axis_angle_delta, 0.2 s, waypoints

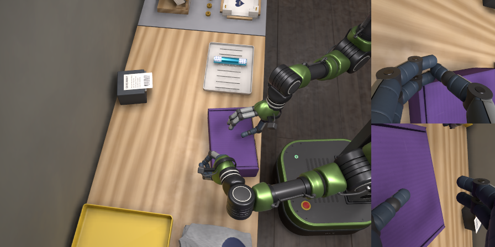R 555 55 152, 76 24 -60, 63 -10 77, 60, tips 0 -39 145, 12 38 147, -12 38 147. L 674 172 133, 42 -48 -77, -16 -87 46, 0, tips 0 5 145, 12 -4 146, -12 -3 146. Base. Camera 717 606 1186, 1 -49 -87, -100 2 -3

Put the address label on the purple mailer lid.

right position: 4.2 -5.2 1.1; rotation: 0.33 -0.71 -0.62 6.1; gripper: 5.4; thumb: 0.0 0.4 0.0; index: 0.0 -0.3 0.0; middle: 0.0 -0.3 0.0
left position: -2.9 1.1 1.2; rotation: 0.37 -0.91 -0.21 4.8; thumb: 0.0 -0.1 -0.1; index: 0.0 0.1 -0.1; middle: 0.0 0.2 -0.1
base: 0.0 0.0 0.0
